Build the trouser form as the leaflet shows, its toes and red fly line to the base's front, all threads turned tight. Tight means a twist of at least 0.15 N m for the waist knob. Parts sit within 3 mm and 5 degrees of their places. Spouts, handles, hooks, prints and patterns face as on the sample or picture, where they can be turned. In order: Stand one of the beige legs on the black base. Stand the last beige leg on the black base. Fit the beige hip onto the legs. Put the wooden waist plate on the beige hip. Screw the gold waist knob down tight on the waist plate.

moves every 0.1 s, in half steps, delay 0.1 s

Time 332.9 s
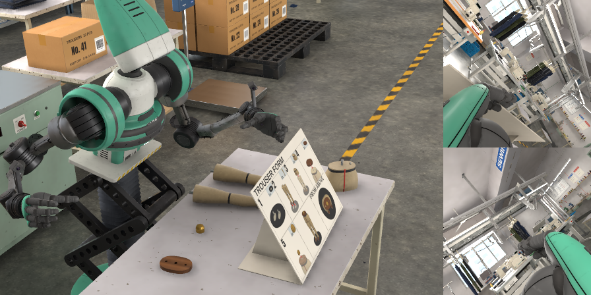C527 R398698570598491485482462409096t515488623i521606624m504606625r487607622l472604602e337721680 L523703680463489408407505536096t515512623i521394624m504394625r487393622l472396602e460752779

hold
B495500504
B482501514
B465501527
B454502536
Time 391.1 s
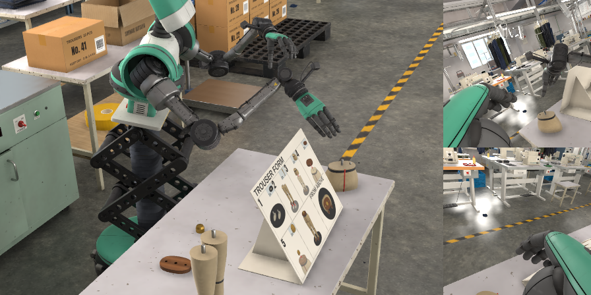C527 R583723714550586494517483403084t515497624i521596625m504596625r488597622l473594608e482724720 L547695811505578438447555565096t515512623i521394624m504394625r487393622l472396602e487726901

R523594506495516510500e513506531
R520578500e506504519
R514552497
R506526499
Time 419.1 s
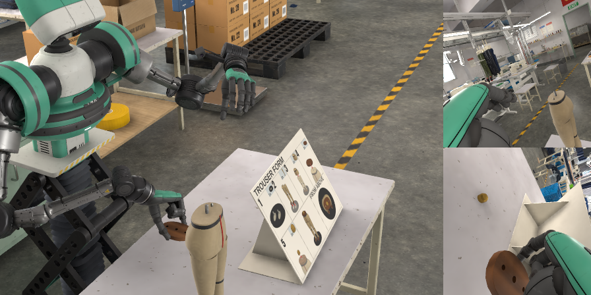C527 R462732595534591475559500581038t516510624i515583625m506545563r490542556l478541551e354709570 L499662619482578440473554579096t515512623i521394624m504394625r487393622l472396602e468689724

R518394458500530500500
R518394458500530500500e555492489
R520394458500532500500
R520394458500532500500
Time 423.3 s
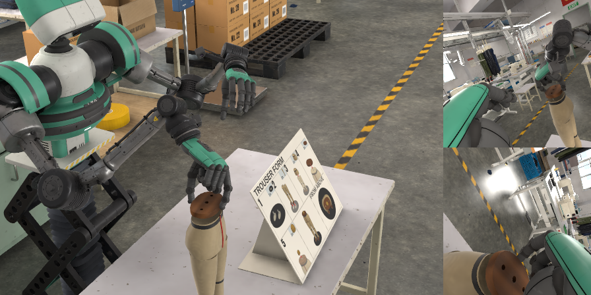C527 R486681540483590460593500462038t516510624i515583625m506545563r489543556l478541551e402683562 L499662618482578440473554580096t515512623i521394624m504394625r487393622l472396602e468689724

R498510500
R498510500
R500510500
R500510500
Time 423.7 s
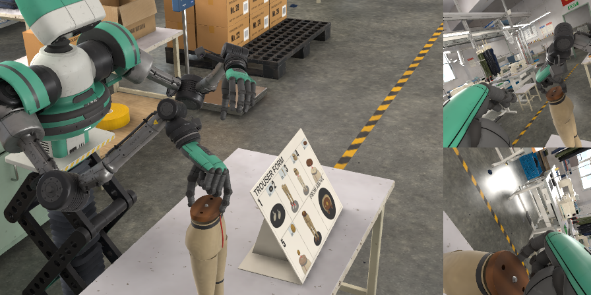C527 R486683540483590460593500462038t516510624i515583625m506545563r489543556l478541551e401685562 L499662618482578440473554580096t515512623i521394624m504394625r487393622l472396602e468689724

R500510502
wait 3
Rt501512499i501488499
Rt499500500i500499500
Rt500499500i500501500
Rt500499500i500501500
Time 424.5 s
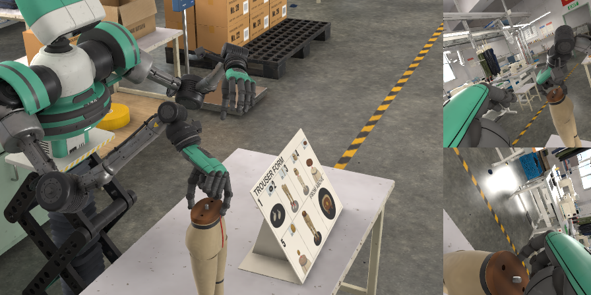C527 R486685540483590460593500462042t515508624i515585625m506545563r489543556l478541551e400685562 L499662618482578440473554580096t515512623i521394624m504394625r487393622l472396602e468689724

Rt500499500i500502500
Rt500498500i500502500
Rt500494500i500506500m500499504r500498504l500500502
Rt500495500i500504500m500498507l500499503
Rt500497500m500498507r500498507l501498506
Rm500500506r500500504
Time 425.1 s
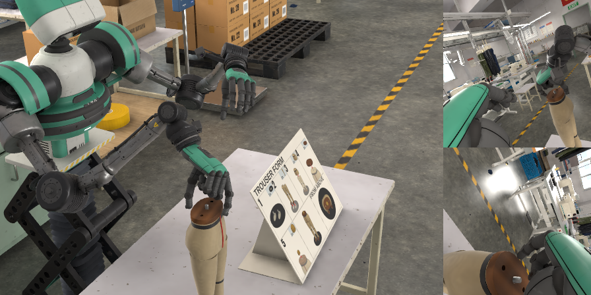C527 R486684540483590460593500462048t515503624i515590625m506543569r490541560l478540554e400685562 L499662618482578440473554580096t515512623i521394624m504394625r487393622l472396602e468689724

Rm500501505r500500504l500500503
Rl500500502
Rr500500502
Rr500500502
Rl501500501
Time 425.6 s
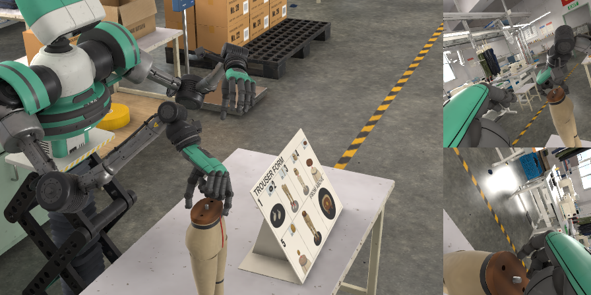C527 R486684540483590460593500462049t515503624i515590625m506544574r490541565l478539558e400685562 L499662618482578440473554580096t515512623i521394624m504394625r487393622l472396602e468689724

R500488500t500497500i500503500r500499501l501500501
R498466500
R497450514502494500500
R494448542506484499500
R489464567508472499500
